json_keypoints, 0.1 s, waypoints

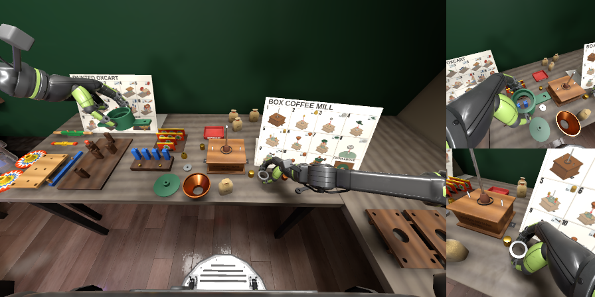R 438 -163 44, 1 50 -87, 100 -3 0, 38, tips 15 20 124, 23 73 125, 6 73 125, -10 43 56, -22 42 51. L 450 290 323, -1 -49 -87, -100 2 0, 52, tips 15 -12 124, 24 -80 125, 6 -80 125, -10 -43 56, -22 -42 51. Base. Head 0 47. Camera 102 1 558, 69 0 -73, 0 -100 0
{"right": {"points": [436.1, -223.2, 148.0, 408.6, -162.6, 44.1, 466.5, -164.2, 43.9], "thumb": [14.8, 20.0, 124.1], "index": [23.3, 72.8, 125.2], "middle": [6.1, 73.0, 125.2], "ring": [-10.0, 43.1, 55.9], "little": [-22.0, 42.2, 50.8]}, "left": {"points": [451.0, 349.3, 427.5, 413.3, 290.9, 323.2, 485.7, 289.4, 323.1], "thumb": [15.1, -12.3, 124.4], "index": [23.6, -79.8, 125.4], "middle": [6.2, -79.6, 125.4], "ring": [-10.1, -43.4, 55.7], "little": [-21.8, -41.6, 50.6]}, "base": [0.0, 0.0, 0.000], "head": [0.004, 0.813]}

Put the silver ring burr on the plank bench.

{"right": {"points": [435.4, -222.7, 127.3, 415.7, -162.2, 23.2, 459.4, -163.8, 23.3], "thumb": [16.5, 44.0, 118.1], "index": [22.2, 61.7, 123.0], "middle": [5.4, 61.8, 122.2], "ring": [-10.2, 43.3, 55.8], "little": [-21.4, 41.4, 51.5]}, "left": {"points": [449.2, 349.5, 428.5, 419.9, 290.5, 324.2, 477.9, 289.9, 324.3], "thumb": [18.1, -41.4, 118.4], "index": [22.8, -63.5, 122.7], "middle": [6.0, -66.3, 122.0], "ring": [-10.4, -42.8, 55.9], "little": [-21.4, -41.6, 50.6]}, "base": [0.3, -0.3, 0.000], "head": [-0.002, 0.811]}
